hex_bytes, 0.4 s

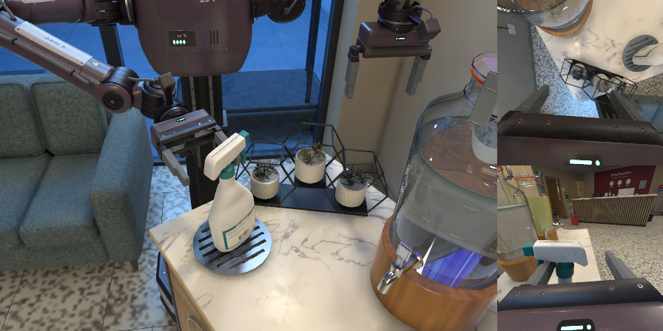R -64 420 514, 55 18 -81, -83 -1 -56, 90. L 250 347 658, 0 100 0, -99 0 -11, 110. Camera 680, 0 63 78, 100 0 0

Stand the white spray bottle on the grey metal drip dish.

7758507F68008008002FA800800800800800800000
